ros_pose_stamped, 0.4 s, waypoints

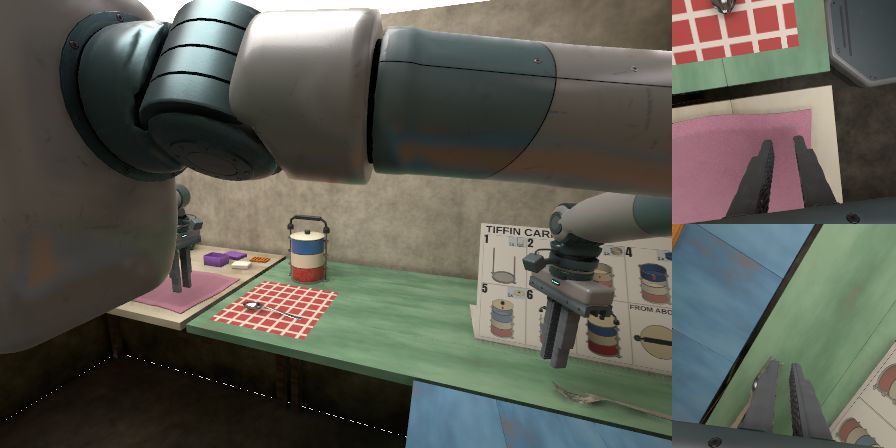R 455 -653 72, 0 1 -100, 93 37 0, 15. L 506 264 63, 0 0 -100, -100 2 0, 25. Base. Camera -157 -401 437, 93 28 -22, 29 -96 2
right_pose: {position: {x: 0.4546, y: -0.6525, z: 0.0719}, orientation: {x: -0.563, y: -0.826, z: -0.002, w: 0.001}}
right_gripper: {position: 0.0149}
left_pose: {position: {x: 0.5056, y: 0.2642, z: 0.0631}, orientation: {x: -0.699, y: 0.715, z: 0.000, w: 0.001}}
left_gripper: {position: 0.0254}
base: {forward: 0.0000, left: 0.0000, turn_left: 0.000}

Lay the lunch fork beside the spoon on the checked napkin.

right_pose: {position: {x: 0.4400, y: -0.7469, z: 0.0617}, orientation: {x: -0.717, y: -0.697, z: 0.000, w: 0.000}}
left_pose: {position: {x: 0.5055, y: 0.2644, z: 0.0630}, orientation: {x: -0.700, y: 0.714, z: 0.000, w: 0.000}}
base: {forward: 0.0002, left: 0.0001, turn_left: 0.000}
